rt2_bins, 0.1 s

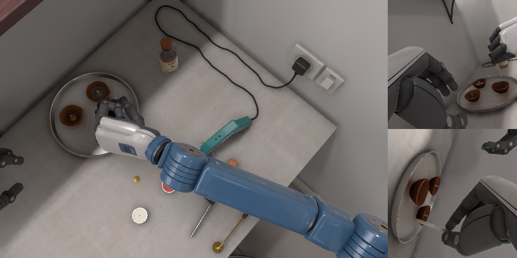R 794 222 113, 91 3 -41, -2 100 2, 0, tips 22 54 177, 23 79 178, 9 62 99, -14 59 88, -31 57 79. L 661 482 131, 41 -47 -78, -78 27 -57, 50, tips 22 -30 177, 30 -102 178, 5 -102 178, -18 -103 173, -39 -106 155. Camera 463 91 953, 26 -5 -96, -20 -98 0

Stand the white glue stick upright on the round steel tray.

0 129 128 122 127 127 128 255 128 128 128 128 128 128 128 128 128 128 128 128 128 128 128 128 128 128 128 128 128 160 128 128 128 128 128 128 128 128 128 128 128 128 128 128 128
